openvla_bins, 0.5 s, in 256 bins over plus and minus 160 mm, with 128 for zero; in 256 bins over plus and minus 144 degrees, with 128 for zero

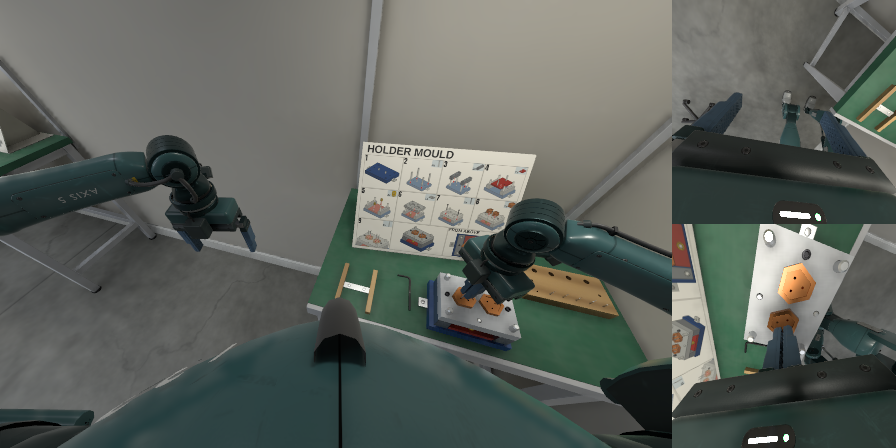R 281 142 473, 0 67 74, 24 72 -65, 2. L -243 47 490, 0 67 74, 100 1 -1, 110. Base. Camera 555, 0 -67 -74

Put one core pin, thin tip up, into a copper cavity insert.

128 135 136 128 128 128 0 128 128 128 128 128 128 255 128 128 128
